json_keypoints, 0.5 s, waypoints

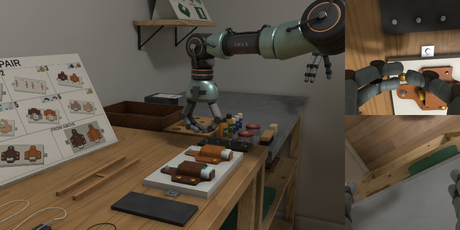R 545 -237 153, 0 0 -100, 0 100 0, 126, tips 0 -75 146, 12 74 147, -12 74 147. L 504 450 58, 0 1 -100, -95 -31 0, 3, tips 0 12 130, 12 -7 130, -12 -10 131. Base. Camera -193 1120 326, 76 -62 -22, -63 -78 0
{"right": {"points": [545.4, -236.8, 273.0, 545.1, -310.0, 153.1, 545.1, -163.9, 152.9], "thumb": [0.0, -74.9, 145.6], "index": [11.5, 73.6, 146.7], "middle": [-11.5, 73.6, 146.7]}, "left": {"points": [503.3, 449.4, 177.6, 492.4, 446.4, 57.5, 514.6, 453.7, 57.6], "thumb": [0.0, 11.8, 129.5], "index": [11.5, -7.0, 129.6], "middle": [-11.5, -10.5, 131.1]}, "base": [0.0, 0.0, 0.000]}

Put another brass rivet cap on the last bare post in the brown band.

{"right": {"points": [545.3, -236.5, 273.2, 545.1, -309.7, 153.2, 545.1, -163.6, 153.1]}, "left": {"points": [425.3, 548.1, 175.8, 415.5, 543.5, 55.8, 434.3, 551.8, 55.7], "thumb": [0.0, 10.7, 128.8], "index": [11.5, -7.5, 129.8], "middle": [-11.5, -7.6, 129.8]}, "base": [0.1, 0.0, 0.000]}
